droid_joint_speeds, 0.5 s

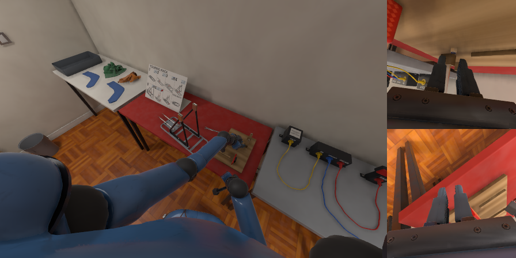R joints -21 -24 129 -7 -80 67, 366 -134 46, 44 4 -90, 64 69 34, 15. L joints -33 38 41 36 -42 -50, 622 -237 44, 32 -67 -67, 90 44 0, 22. Torso joints 645. Base. Camera 105 12 804, 61 10 -78, 17 -99 0

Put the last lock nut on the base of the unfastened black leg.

[0.00, 0.00, 0.00, 0.00, 0.00, 0.00, 0.84, 0.00, 0.04, -0.15, 0.07, 0.08, -0.12, 1.00, 0.000, 0.000, 0.000, 0.000]
